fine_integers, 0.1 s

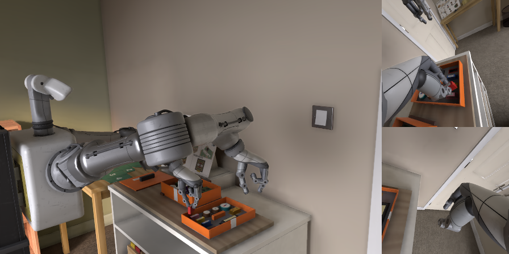R 549 -480 234, 0 0 -100, 87 -49 0, 16, tips 15 28 134, 16 74 135, 7 47 81, -11 44 71. L 490 -222 108, 2 -2 -100, -45 89 -3, 0, tips 17 -39 134, 17 -62 135, 7 -48 71, -11 -45 62. Base. Camera -212 -1167 665, 59 78 -21, 79 -61 -4
54906,-47995,23422,27075,15923,-91,1635,1483,2779,13404,1648,7352,13531,651,4716,8070,-1071,4351,7128,48985,-22230,10827,-7257,30458,-392,0,1675,-3938,13371,1719,-6202,13509,708,-4760,7121,-1074,-4467,6248,0,0,0

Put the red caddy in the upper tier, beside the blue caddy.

54907,-47989,23436,27075,15928,-81,1664,1454,2759,13404,1623,7400,13535,637,4709,8071,-1070,4349,7181,50255,-27663,10557,-2941,31181,-943,0,1769,-5195,12961,1922,-4989,13089,705,-4756,6910,-1072,-4485,6141,-16,8,1
